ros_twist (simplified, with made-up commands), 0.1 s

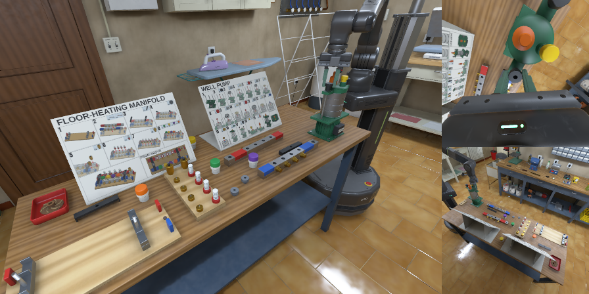R 506 310 1041, 0 0 -100, -81 59 0, 28. Base. Camera 1131 1086 1297, -16 -84 -52, -98 21 -4

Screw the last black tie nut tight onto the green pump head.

twist: {linear: {x: 0.000, y: 0.000, z: 0.000}, angular: {x: 0.00, y: 0.00, z: 0.00}}
gripper: {position: 0.043}
cmd_vel: {linear: {x: 0.000, y: 0.000}, angular: {z: 0.00}}
